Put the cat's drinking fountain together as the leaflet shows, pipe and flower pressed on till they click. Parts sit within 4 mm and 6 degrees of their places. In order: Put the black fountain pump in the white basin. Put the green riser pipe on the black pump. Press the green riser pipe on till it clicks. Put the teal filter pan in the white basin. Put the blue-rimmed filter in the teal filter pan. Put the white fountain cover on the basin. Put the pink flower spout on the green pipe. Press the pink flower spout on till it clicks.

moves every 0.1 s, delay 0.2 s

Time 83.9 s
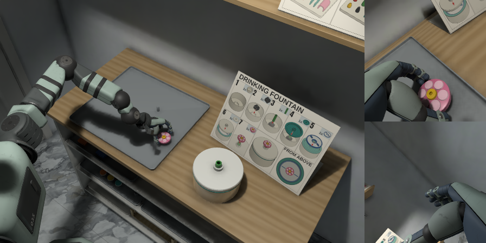C549 R482712288547484587588497452080t513490603i518589604m503590605r489590602e371738243 L480788474525594479436499423060t513497605i520425605m505425605r492466555e396708488

Lt500501500i500501500m500505500
Lt500497500i500501500m500501500
Lt501487499i500505500m500504499r500500499
Lt501478498i499509499m500507498r500500497
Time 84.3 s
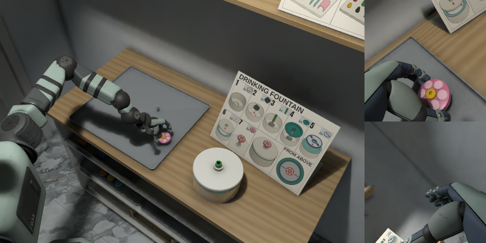C549 R482712288547484587588497452080t513490603i518589604m503590605r489590602e371738243 L480788474525594479436499423053t512495604i520429605m505430606r492466555e396708488

Lt501477497i499511499m500510498
Lt501477497i499513499m500512498
L499498500r500500498
L499493500r500500498
L499487500r500500498
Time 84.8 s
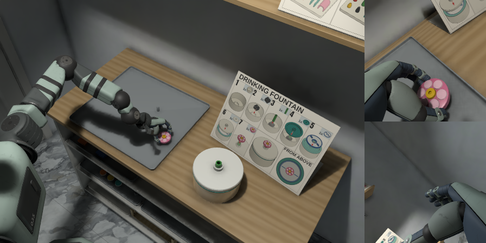C549 R482712288547484587588497452080t513490603i518589604m503590605r489590602e371738243 L480788474525594479436499423049t512492604i520430605m505430605r492466552e396708488

L499480499
L501473498r500500498
L506468492500502500500
L512465484500504500500
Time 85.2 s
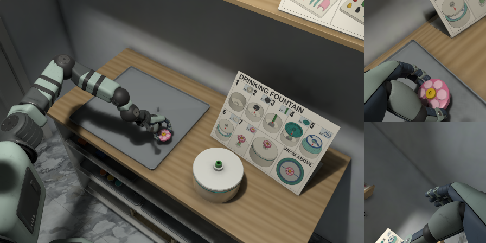C549 R482712288547484587588497452080t513490603i518589604m503590605r489590602e371738243 L480785474525594479436500423049t512492605i520431605m505430605r492466550e394707488

L519465476500506500500r500499499e520486493
L523467471500507500500e526485490
L525470468500507500500
L526472467500507500500r500499499
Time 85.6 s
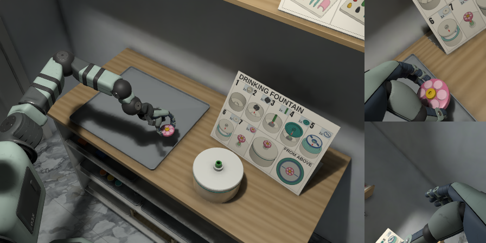C549 R482712288547484587588497452080t513490603i518589604m503590605r489590602e371738243 L485769468524594477432500427049t512492605i520431605m505430605r492466548e398702487

L527476466500508500500
L528481464500508500500
L530485462500508500500
L530489462500508500500
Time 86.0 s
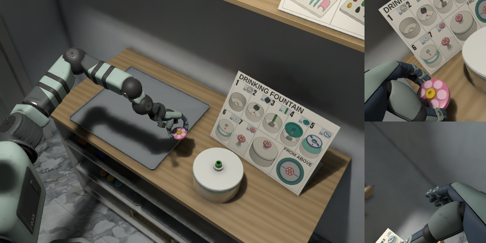C549 R483712288547484587588497452080t513490603i518589604m503590605r489590602e371738243 L497757453521595475424500435049t512492605i520431605m505430605r492464547e411694480

L528493464500507499500
L525495467500507499500e526500476
L520497475500505500500
L514499483500504500500
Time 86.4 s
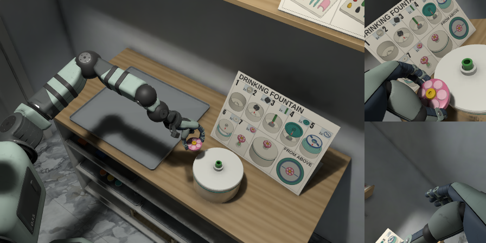C549 R483712287547484587588497452080t513490603i518589604m503590605r489590602e371738243 L511752437518595473417500444049t512492605i520431605m505430605r492464547e425689469

L506499491
hold
hold
hold
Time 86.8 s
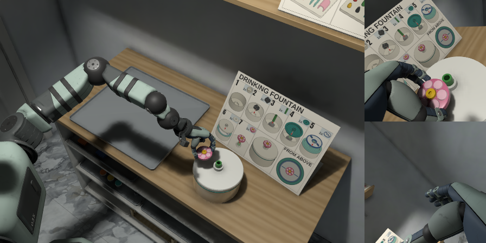C549 R483712287547484587588497452080t513490603i518589604m503590605r489590602e371738243 L518752428516595472414500450049t512492605i520431605m505430605r492464547e431689463

hold
L509500498
L519499495
L525499493
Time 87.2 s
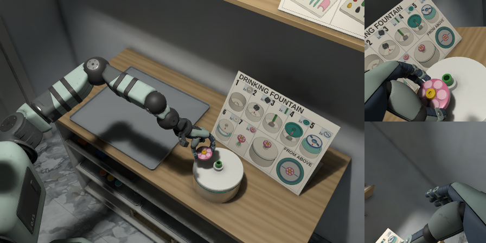C549 R482712287547484587588497452080t513490603i518589604m503590605r489590602e371738243 L518752428516595472414500450049t512492605i520431605m505430605r492464547e431689463

L526500493
L518503495
L509506497
L503507499
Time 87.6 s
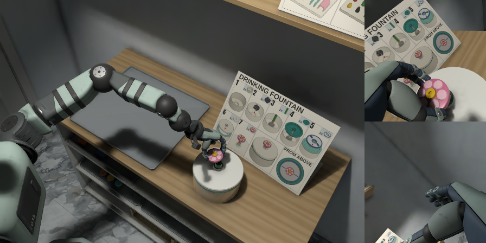C549 R483712287547484587588497452080t513490603i518589604m503590605r489590602e371738243 L528752426516595472414499450049t512492605i520431605m505430605r492464547e438690454

L499508501
L499508501
L499507501t503477497
L499506501
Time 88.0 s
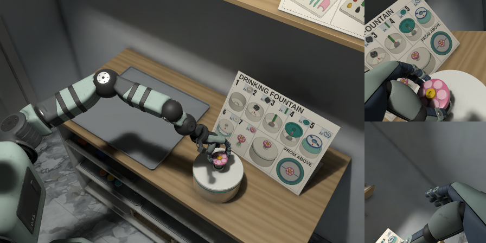C549 R482712287547484587588497452080t513490603i518589604m503590605r489590602e371738243 L531755425516595472414500450049t512492605i520431605m505430605r492464547e440692452

L498506501
hold
hold
hold
